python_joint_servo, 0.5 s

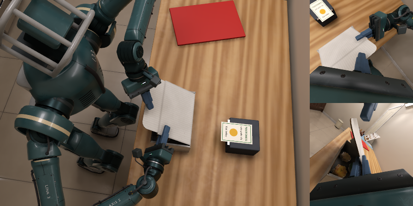R joints 60 61 -63 111 -28 45 -134, 422 -86 135, 1 99 -11, 53 9 84, 6. L joints 138 21 -98 116 -69 62 52, 354 -45 218, 36 -34 -87, -68 -73 0, 0. Torso joints 286. Base. Camera 478 -412 1098, -11 39 -91, 96 28 0
right.servo_j([1.043, 1.072, -1.093, 1.937, -0.483, 0.787, -2.336])
right.gripper.move(0.006)
left.servo_j([2.401, 0.373, -1.711, 2.020, -1.203, 1.079, 0.914])
left.gripper.move(0.000)
torso.move(0.286)
base.move(0.000, 0.000, 0.000)

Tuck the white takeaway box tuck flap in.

right.servo_j([1.036, 1.071, -1.089, 1.936, -0.477, 0.789, -2.346])
left.servo_j([2.382, 0.255, -1.734, 1.941, -1.247, 1.046, 0.988])
